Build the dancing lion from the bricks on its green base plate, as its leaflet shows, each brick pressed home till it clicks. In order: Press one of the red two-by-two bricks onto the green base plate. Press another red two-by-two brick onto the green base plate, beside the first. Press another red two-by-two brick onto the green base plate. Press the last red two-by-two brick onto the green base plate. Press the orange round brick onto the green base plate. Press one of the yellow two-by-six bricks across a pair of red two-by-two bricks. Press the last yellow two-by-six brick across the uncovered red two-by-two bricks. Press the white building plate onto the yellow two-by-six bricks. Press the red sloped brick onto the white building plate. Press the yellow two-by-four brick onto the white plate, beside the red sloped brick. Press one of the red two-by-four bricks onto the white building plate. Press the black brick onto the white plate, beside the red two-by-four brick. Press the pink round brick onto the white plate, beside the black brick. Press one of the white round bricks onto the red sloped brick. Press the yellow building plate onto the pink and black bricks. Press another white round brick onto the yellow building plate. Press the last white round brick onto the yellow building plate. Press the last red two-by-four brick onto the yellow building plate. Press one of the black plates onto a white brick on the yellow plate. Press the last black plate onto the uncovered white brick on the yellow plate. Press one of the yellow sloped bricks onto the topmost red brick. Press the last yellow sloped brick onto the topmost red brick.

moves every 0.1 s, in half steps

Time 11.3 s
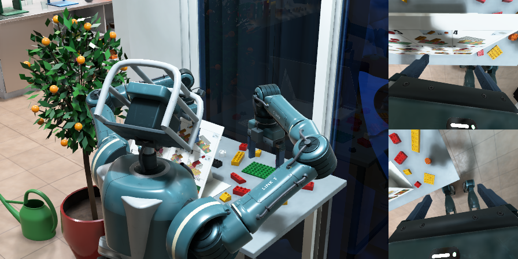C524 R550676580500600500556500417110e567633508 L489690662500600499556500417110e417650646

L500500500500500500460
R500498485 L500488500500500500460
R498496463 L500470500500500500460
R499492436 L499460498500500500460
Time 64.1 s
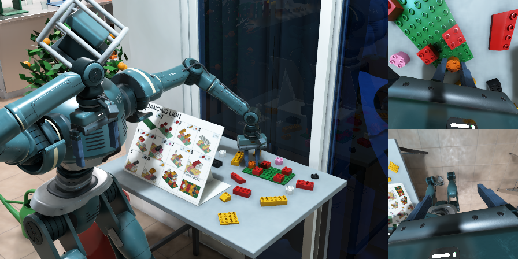C524 R437640528500600500445500417110e383610483 L552743702500600500401500487031e493644714

L500528500
L500526500
L500516500
L500506500
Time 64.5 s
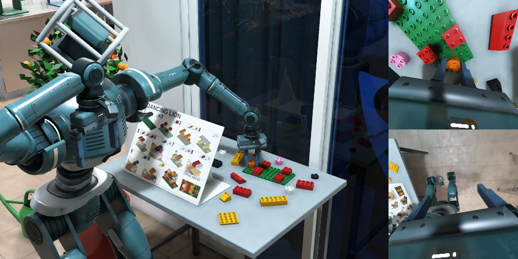C524 R437640528500600500445500417110e383610483 L552743702501600500401501487031e493644714

L500502500
hold
hold
hold
L500502500500500500517
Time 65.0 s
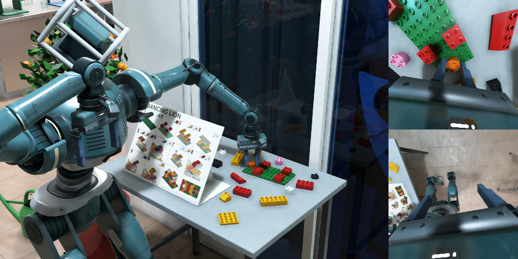C524 R437640528500600500445500417110e383610484 L552743702500600500401501487031e492644714

L500500500
hold
L500496500
hold
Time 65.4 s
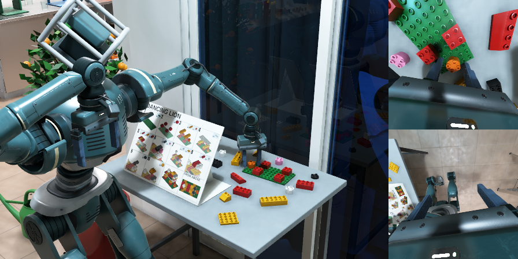C524 R437640528500600500445500417110e383610484 L552743702500600500401501487048e492644714

L500494500
L500478502500502500500
L496462508500508500500
L477462533500528500500
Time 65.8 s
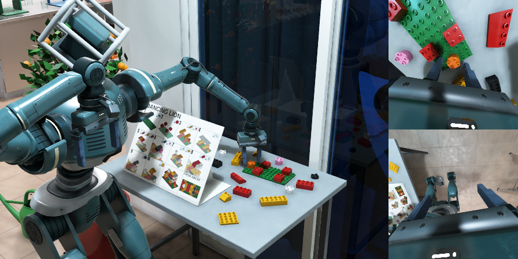C524 R437640528500600500445500417110e383610484 L552739703501600500401501489048e490643716

L459474558500548502500
L453488568500554502500
L457498564498548500500
L466504550498538500500
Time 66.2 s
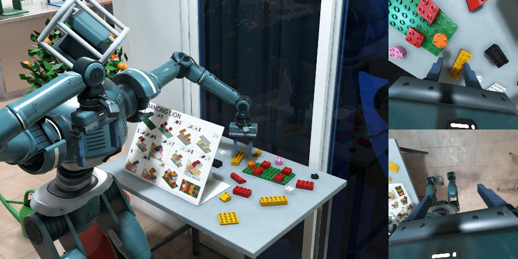C524 R437640528500600500445500417110e383610484 L543735715500600500403500524048e481639720

L476504537500528500500
L489504519
L496502506
L500500500
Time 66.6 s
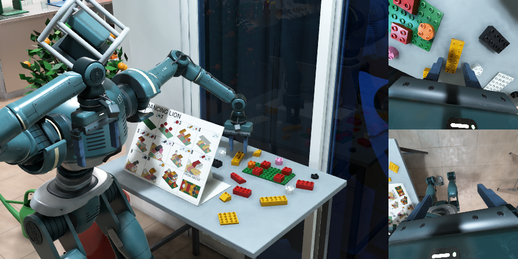C524 R437640528500600500445500417110e383610483 L540736720500600500407500536048e479638721

hold
L500504500
L500524498
L500544498
L500544498
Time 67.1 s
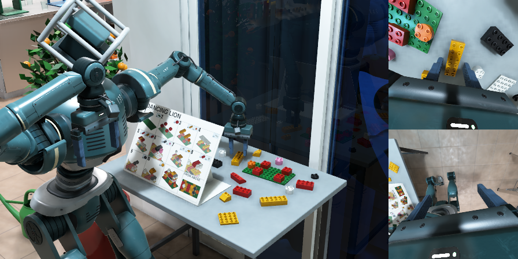C524 R437640528500600500445500417110e383610484 L540739720500600500407500535048e481639720

L500532500
L500516500
hold
hold
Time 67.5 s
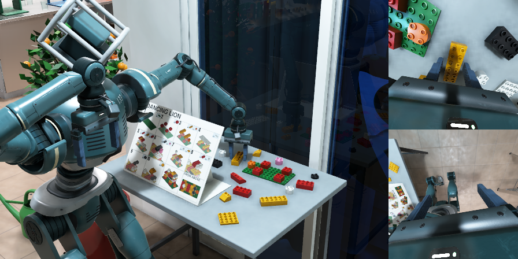C524 R437640528500600500445500417110e383610484 L540744720500600500406500535048e484640719

hold
L500500500500500500460
L502500500500500500460
L502500500500500500460
L500500500500502500461
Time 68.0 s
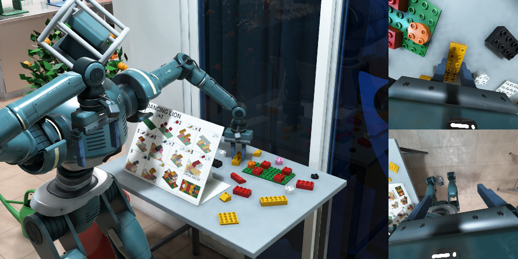C524 R437640528500600500445500417110e383610483 L540744720500600500406500535031e484640719

hold
hold
L500488500
L500468500
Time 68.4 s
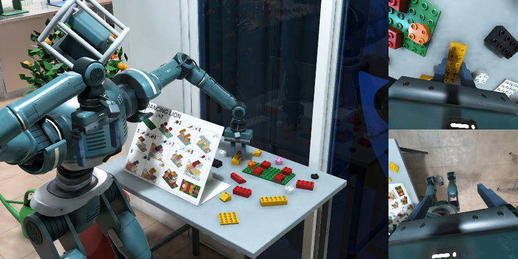C524 R438640528500600500445500417110e383610483 L540743720500600500407500536031e483640719

L512452489500502500500
L531448469500506500500
L552458448500510500500
L565470437500514500500
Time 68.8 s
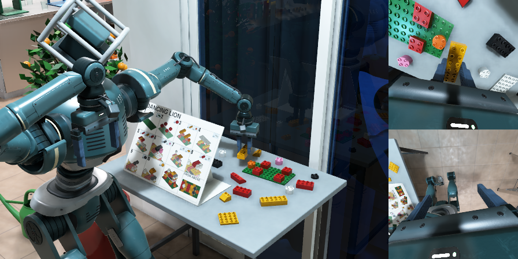C524 R437640528500600500445500417110e383610484 L548733713500600500409500541031e483639719

L573480433500514502500
L573486429500514500500
L573488429500512500500
L573488429500512498500
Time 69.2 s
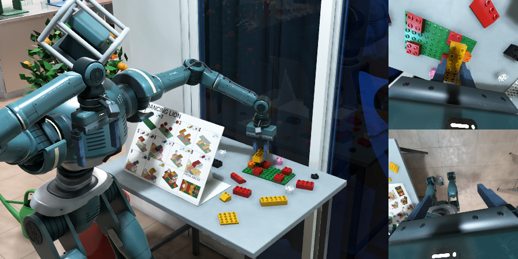C524 R437640528500600500445500417110e383610484 L561731700499600500413500549031e494644713

L573490431500514498500
L571492433502514500500e563518441
L565498437502512500500
L556508445500510498500
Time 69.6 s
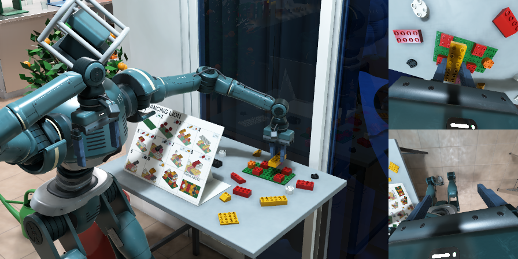C524 R437640528500600500445500417110e383610484 L577730684500600500418499558031e507648701

L536522464500508498500
L519528483
L508524494500502500500
hold
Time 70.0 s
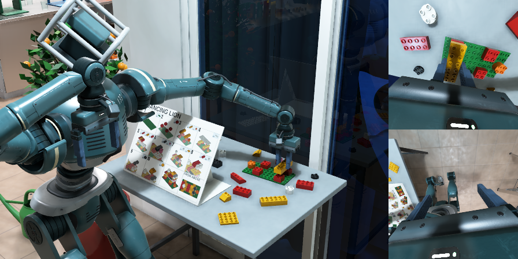C524 R437640528500600500445500417110e383610483 L581734681500600500420500560031e512652694

hold
hold
L500506500
L500510500498500498500
L500512500
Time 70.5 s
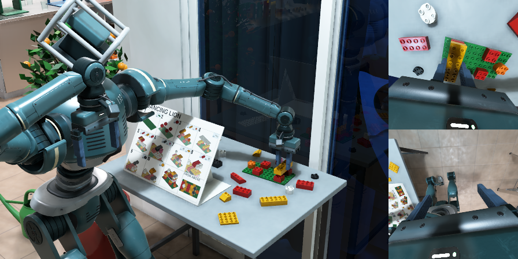C524 R437640528500600500445500417110e383610483 L581736681500600500420501560031e512652693

L500512500
L500512500
L502512500
L502518500
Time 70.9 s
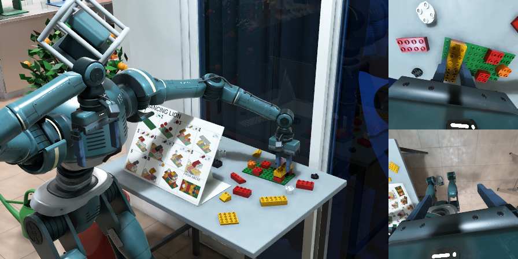C524 R437640528500600500445500417110e383610483 L581738681501600499420501560031e512653693

L500526500
L500536500
L500544500
L500542500
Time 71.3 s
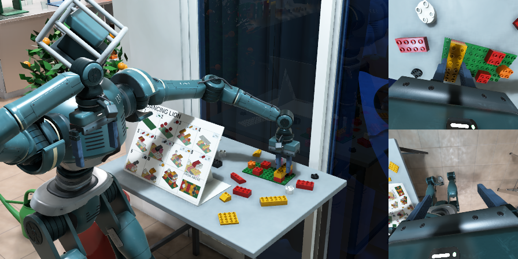C524 R436640528501600500445500417110e383610483 L581739681501600499420501560031e513655691

L500538500
L498524500
L498508500
L498504500
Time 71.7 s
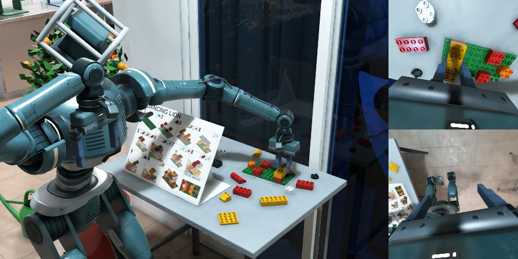C524 R437640528500600500445500417110e383610483 L581739681501600499420501560031e513654692

hold
hold
hold
L500502500500500502517
